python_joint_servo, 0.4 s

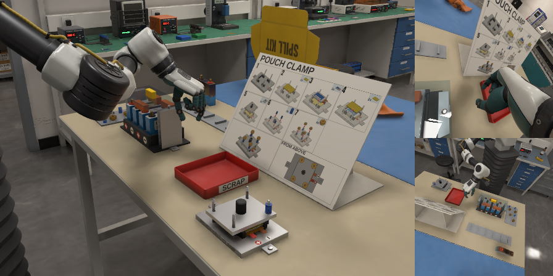R joints -9 56 107 18 -94 95, 350 -558 122, 1 1 -100, 13 -99 -1, 15, tips 15 25 125, 15 68 126, 6 43 74, -10 41 66, -22 40 59. Torso joints 416. Base. Camera -686 -802 514, 90 17 -40, 18 -98 -1
arm.servo_j([-0.165, 0.974, 1.871, 0.311, -1.634, 1.665])
arm.gripper.move(0.015)
arm.move_thumb(0.015, 0.025, 0.125)
arm.move_index(0.015, 0.068, 0.126)
arm.move_middle(0.006, 0.043, 0.074)
arm.move_ring(-0.010, 0.041, 0.066)
arm.move_little(-0.022, 0.040, 0.059)
torso.move(0.416)
base.move(0.000, 0.000, 0.000)

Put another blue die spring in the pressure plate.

arm.servo_j([0.295, 0.585, 1.781, -0.057, -1.897, 1.242])
arm.move_ring(-0.010, 0.041, 0.067)
arm.move_little(-0.021, 0.040, 0.058)
